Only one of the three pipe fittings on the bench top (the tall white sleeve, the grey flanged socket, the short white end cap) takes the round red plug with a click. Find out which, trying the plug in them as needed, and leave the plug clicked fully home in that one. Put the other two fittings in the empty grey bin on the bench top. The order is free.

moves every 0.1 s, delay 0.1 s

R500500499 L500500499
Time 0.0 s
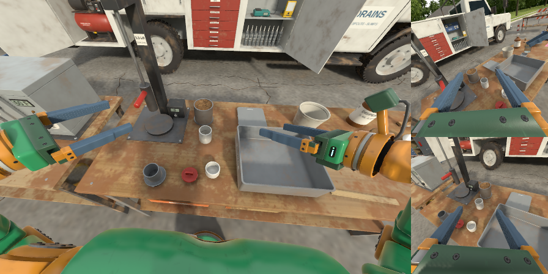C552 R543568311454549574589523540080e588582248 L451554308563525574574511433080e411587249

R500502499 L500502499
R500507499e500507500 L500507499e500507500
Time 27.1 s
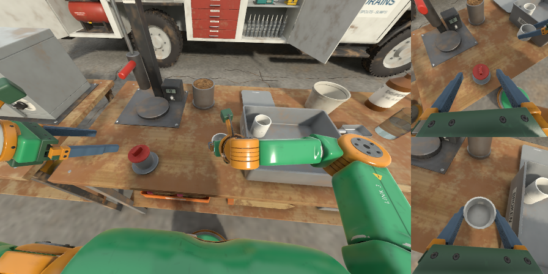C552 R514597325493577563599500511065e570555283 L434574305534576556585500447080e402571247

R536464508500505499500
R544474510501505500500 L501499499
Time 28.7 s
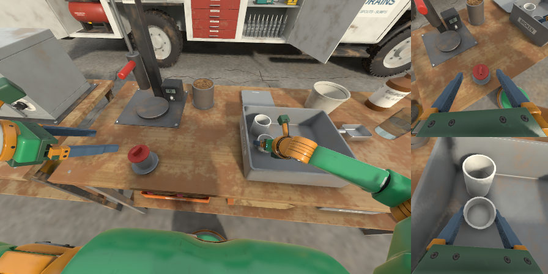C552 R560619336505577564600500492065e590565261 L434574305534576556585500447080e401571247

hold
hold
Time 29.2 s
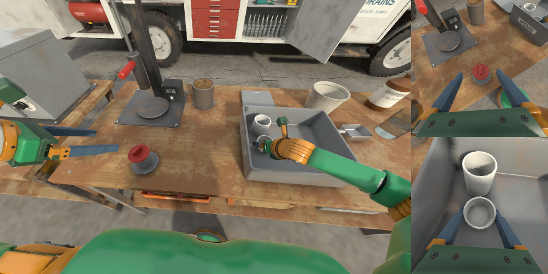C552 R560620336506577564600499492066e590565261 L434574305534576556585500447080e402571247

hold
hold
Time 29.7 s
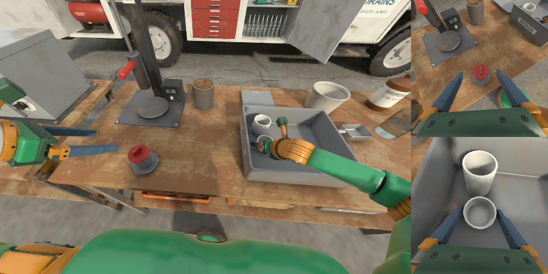C552 R560620336506577564600500492080e591564261 L434574305534576556585500447080e401571247

R500470498
R501461497
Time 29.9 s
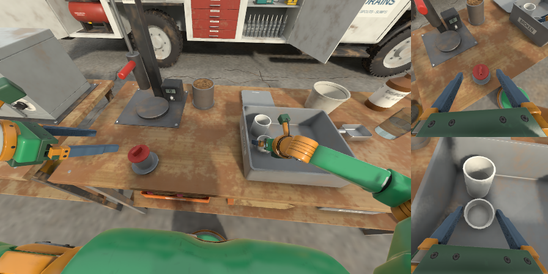C552 R560614336505577564600500492080e591562260 L434574305534576556585500447080e401571247

R500457493
R499457487
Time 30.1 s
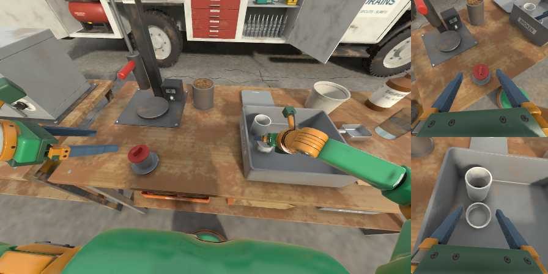C552 R560605335505577564600500492080e592559260 L434574305534576556585500447080e401571247

R499462480
R499469476
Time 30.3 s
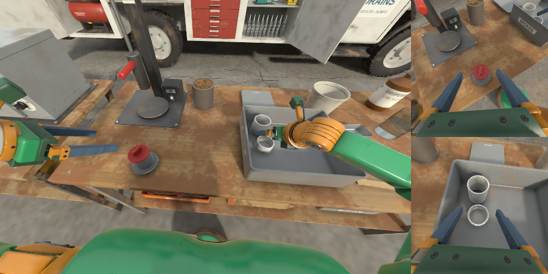C552 R559596332505577564600500492080e593555258 L434574305534576556585500447080e401571247

R499479479499501500500
R499487484
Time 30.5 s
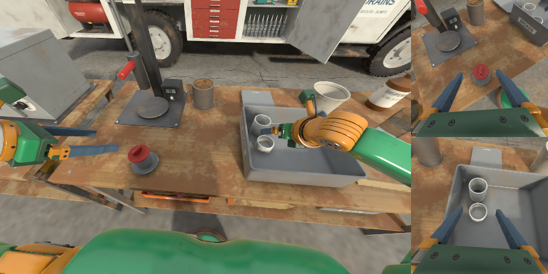C552 R559590327505576564600500492080e594554256 L434574305534576556585500447080e401571247

R500494491
R501499497500500500500
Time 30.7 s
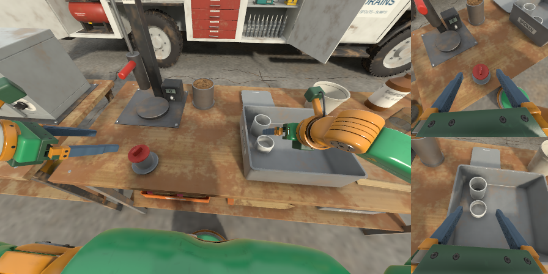C552 R559588324506577564600500491080e595553255 L434574305534576556585500447080e401571247

hold
R500500499
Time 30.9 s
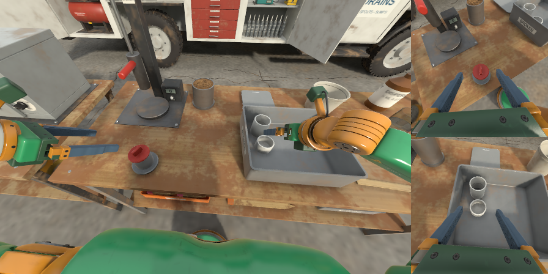C552 R559588324506577564600500491080e595553255 L434574305534576556585500447080e401571247

hold
hold
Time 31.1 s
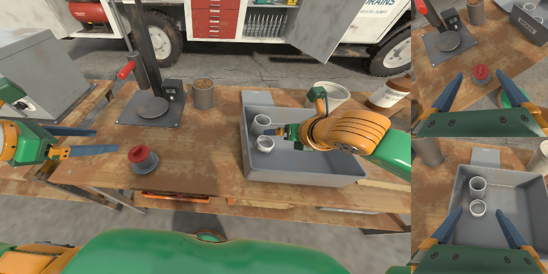C552 R559588324506577564600500491080e595553255 L434574305534576556585500447080e401571247

hold
hold
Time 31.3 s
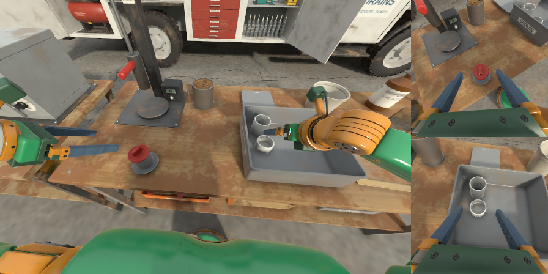C552 R559588324506577564600500491080e595553255 L434574305534576556585500447080e401571247

hold
hold
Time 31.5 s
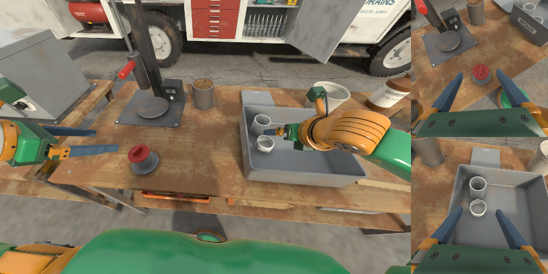C552 R559588324506577564600500491080e595553255 L434574305534576556585500447080e401571247

hold
hold
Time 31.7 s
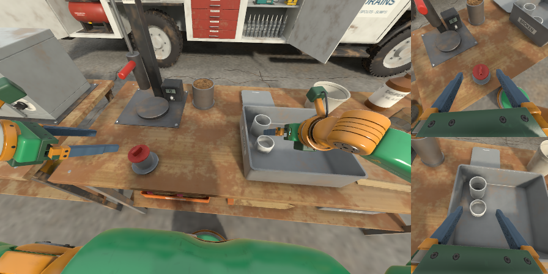C552 R559588324506577564600500491080e595553255 L434574305534576556585500447080e401571247

done
